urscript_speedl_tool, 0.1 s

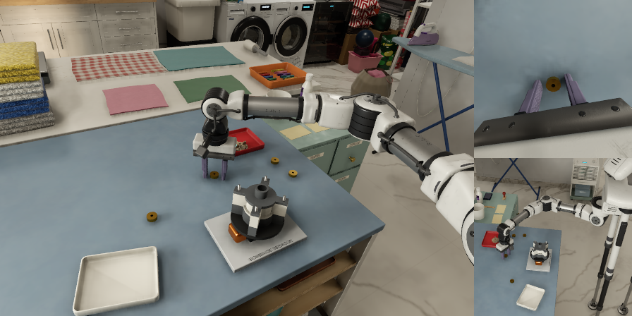R -24 569 680, 1 100 0, -99 1 11, 42. Base. Camera 582, 4 60 80, 100 -7 0

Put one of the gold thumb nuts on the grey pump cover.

speedl(in_tool([0.000, 0.000, 0.000, 0.00, 0.00, 0.00]), a=5)
rq_move(251)
set_base([0.000, 0.000, 0.00])
